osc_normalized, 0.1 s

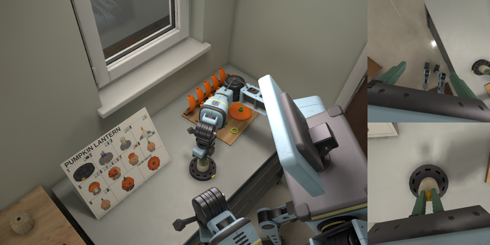R 452 -241 83, 0 0 -100, -62 -78 0, 15. L 494 179 308, 0 0 -100, 0 -100 0, 110. Base. Camera 574 527 1262, -3 -64 -77, -100 5 -1

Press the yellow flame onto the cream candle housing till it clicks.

[0.001, 0.001, -0.025, 0.000, 0.000, 0.000, 1.00, 0.000, 0.000, 0.000, 0.000, 0.000, 0.000, -1.00, 0.000, 0.000, 0.000]
